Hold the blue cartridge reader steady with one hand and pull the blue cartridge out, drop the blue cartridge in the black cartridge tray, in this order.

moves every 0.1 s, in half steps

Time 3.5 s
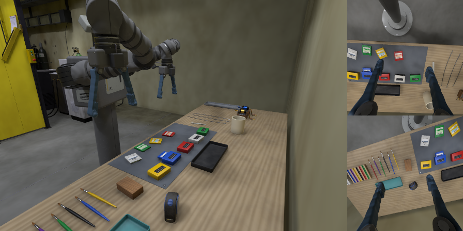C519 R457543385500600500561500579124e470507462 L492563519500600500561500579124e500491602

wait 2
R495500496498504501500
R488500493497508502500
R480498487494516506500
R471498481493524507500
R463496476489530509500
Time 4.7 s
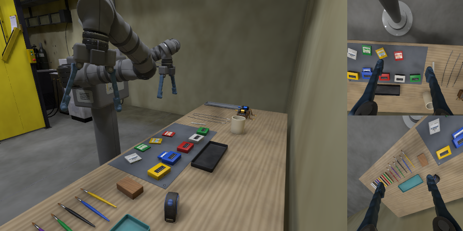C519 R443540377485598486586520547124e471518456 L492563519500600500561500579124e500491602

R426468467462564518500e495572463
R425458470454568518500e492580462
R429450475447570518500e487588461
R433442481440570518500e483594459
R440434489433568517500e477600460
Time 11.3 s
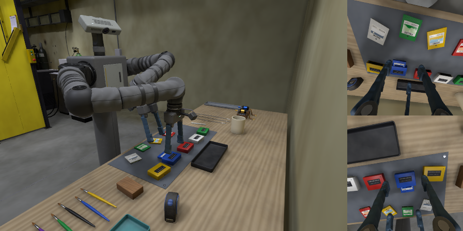C519 R502601435500600500449500414096e428539397 L481599452527595485551499586078e490513537

L495518467
L499508487498500497497
hold
hold
hold
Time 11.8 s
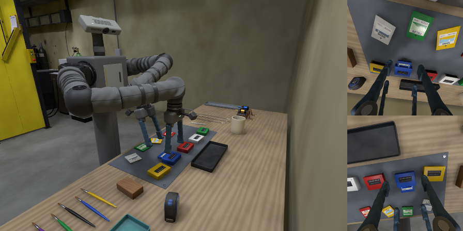C519 R502601435500600500449500414096e428539397 L480601448530594483550500586075e488515534

hold
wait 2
R500510500 L505506497
R498522501 L510514493
R497538502 L520526490
R498552504 L526536485
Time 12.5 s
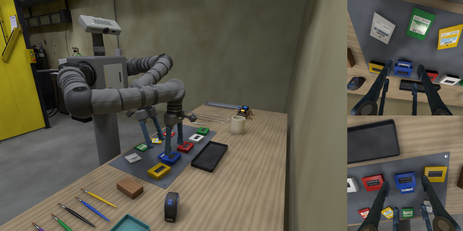C519 R502604435500600500449500414096e428540397 L482603447530594483550500586075e488516534

R499558503 L528542484
R498558501 L525544486
R500550500 L520542490
R500538500500500500460 L513540491
R500522500500500500460 L510534493
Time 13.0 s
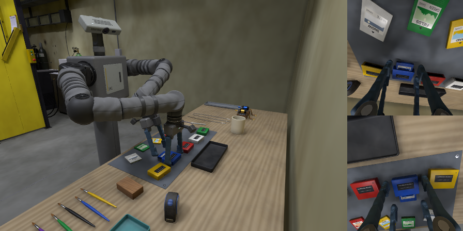C519 R502615436499600500449500414096e428546398 L487612445530594483550499586075e487523532

R500510500500500500460 L508528495
R500504500499500498460
R500502500500500500490
R500502500502500499490
R500502500502500499490 L500502500500502500460
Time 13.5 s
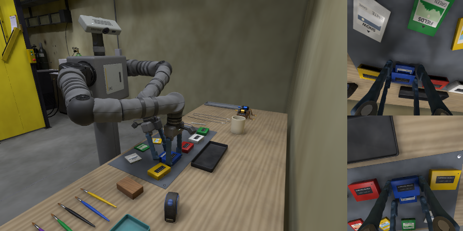C519 R502617436499600500449500414077e428546398 L488616444530594483550500586075e487526531

L500502500500502500460
L500500500500500500460
L500500500500500500460
L500500500500500500490
L500500500500500500490
L500500500500500500490
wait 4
L493500504
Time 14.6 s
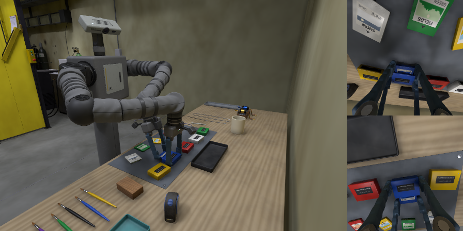C519 R502616436500600500449500414077e428546398 L487616444530594483551500586056e487526531

L485500510
L472500516
L464500521
L458500523e507496507
L464496521
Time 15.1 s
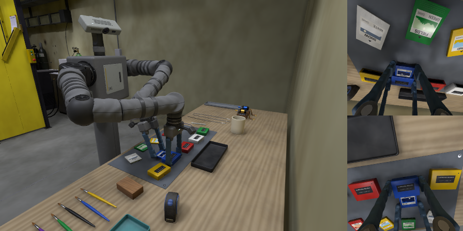C519 R502616436500600500449500414077e428547398 L483616447530594483551500586056e488524532

L470484517
R500502500499500498519 L475466514
L479442511
L483426511
L487432509
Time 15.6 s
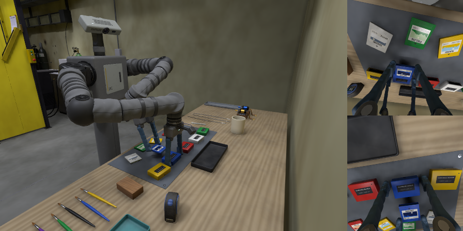C519 R502617436500600500449500414096e427547398 L477608450530594483551500586056e489518534

L492448505
L495472503
L498486501
hold
hold
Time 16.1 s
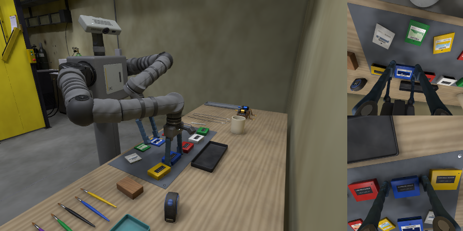C519 R502617436500600500449500414096e427547398 L476601451530594483551500586056e489513535

hold
R500484500
R500466496
R495438482 L506500498
R489418464 L514500500
R481410438 L531498499
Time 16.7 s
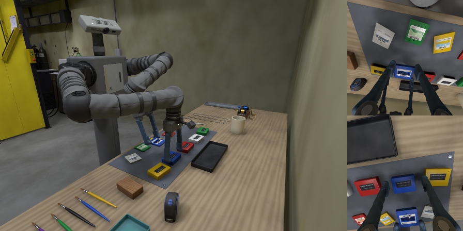C519 R501608433501600500449500414096e426542396 L477601451530594483551500586056e489513535

R474414416 L548496500
R470420403 L568496499
R468424399 L585494499e522512526
R468426399 L603494497
R470432405 L616496499
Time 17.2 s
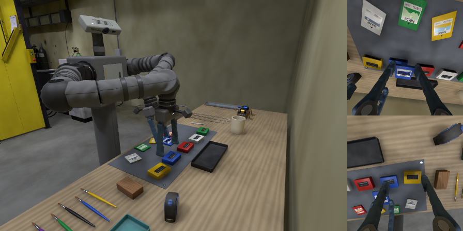C519 R495591414501600500449500414096e415532390 L491600451529594483551500586056e492515539

R476444423 L625498498
R483460444 L628500498
R491478468 L628502498
L629504500
L630508499
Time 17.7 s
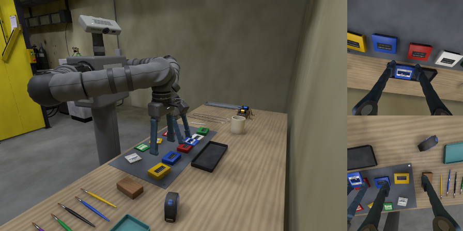C519 R492583402501600500449500414096e409527388 L515600450529594483551500586056e495519542

L626514499
R500500500 L612522499
L590534499
L561548499498502497500
L534556497
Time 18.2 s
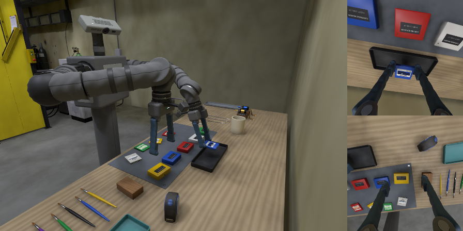C519 R491583402500600500449500414096e410527388 L540606450529594483551500586056e492528538

L513554499
L504544500500500500517
L502528499
hold
L499504498
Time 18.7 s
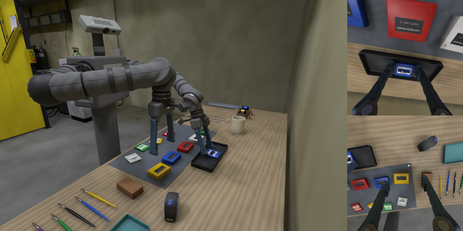C519 R491583402500600500449500414096e410527388 L542614450529594483552500586071e491534536

hold
hold
hold
hold
L498488501
L497474502
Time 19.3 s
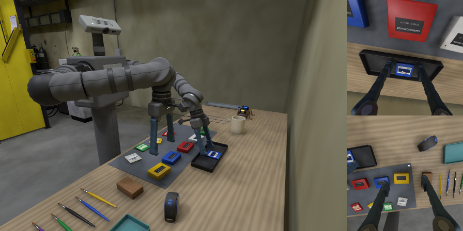C519 R491583402500600500449500414096e410527388 L542613450529594483552500586073e491534536

L493448504
L487426506
L483406511
L480398513e519432533
L478398514
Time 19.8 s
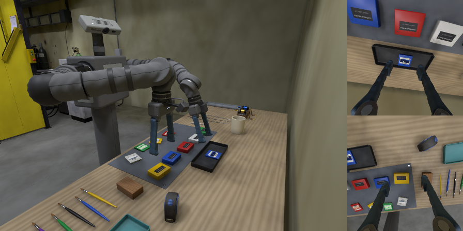C519 R491583402500600500449500414096e410527388 L539596452530594482552500586073e494523541

L480404513
L484424508
L487448506
L492472503
L498486501500500500500
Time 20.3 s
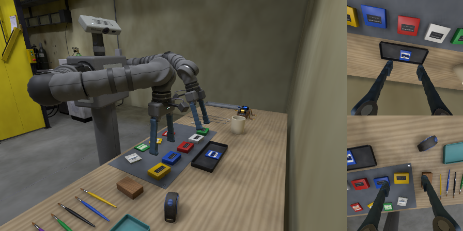C519 R491583402500600500449500414096e410527388 L536583453529594483552500586073e495513545

hold
hold
hold
hold
hold
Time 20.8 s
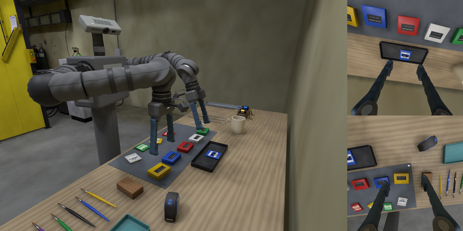C519 R491583402500600500449500414096e410527388 L536583453529594482552500586073e495512545

hold
hold
hold
hold
hold
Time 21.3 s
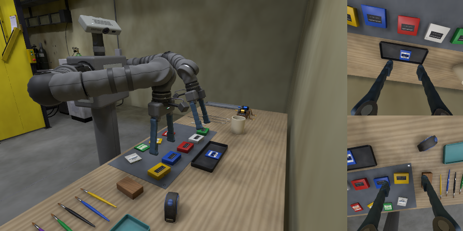C519 R491583402500600500449500414096e410527388 L536583453529594482552500586073e495512545

done
